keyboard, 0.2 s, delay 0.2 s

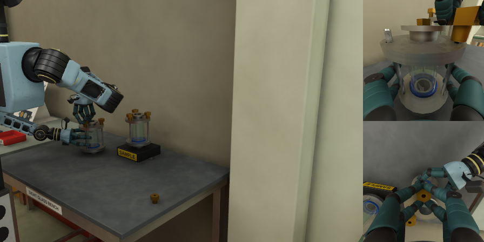R -458 444 1607, 0 100 0, -89 0 46, 1, tips 19 -9 130, 19 8 130, -19 9 130, -19 -7 130. L -456 543 1650, 97 17 16, 16 0 -99, 84, tips 19 50 132, 19 -51 132, -19 -51 132, -19 50 132. Base. Camera 617, 0 27 96, 100 0 0

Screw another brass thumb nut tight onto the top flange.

R> thumb 1 -4 1 index 0 5 1 middle 0 7 2 ring -1 -5 1 L> x15
